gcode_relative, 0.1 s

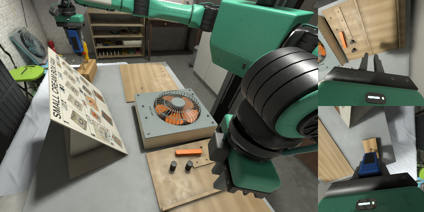R 754 -506 1020, 0 0 -100, 86 -51 0, 42. L 696 330 1016, 0 1 -100, 71 70 0, 18. Base. Camera 882 344 1302, -48 -57 -66, -81 59 8

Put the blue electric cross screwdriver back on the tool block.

T1 G91 G1 X-0.3 Y0.5 Z-9.3 A0.0 B0.0 C0.0 S31.8
